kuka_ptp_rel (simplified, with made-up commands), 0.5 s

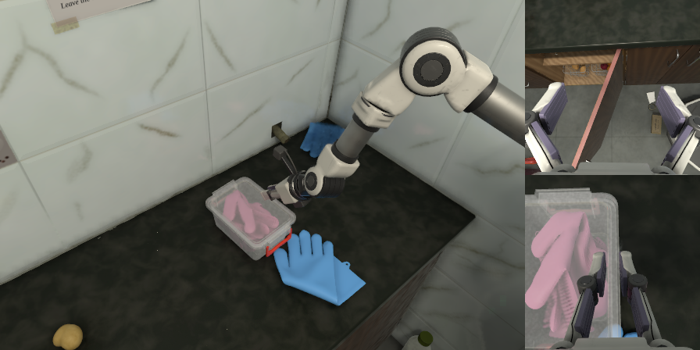R joints 121 20 101 48 36 150, 641 -478 959, 50 -50 -71, -70 -71 0, 15. L joints 153 33 104 32 -28 76, 616 314 1180, 51 -54 -67, -79 -61 -11, 96. Torso joints 729. Camera 678 226 1705, -2 -72 -70, -100 -1 3

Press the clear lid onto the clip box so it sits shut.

R: PTP_REL {A1 -0.30, A2 -0.57, A3 -0.73, A4 -3.56, A5 -2.04, A6 0.78}
R: GRIP(0.2)
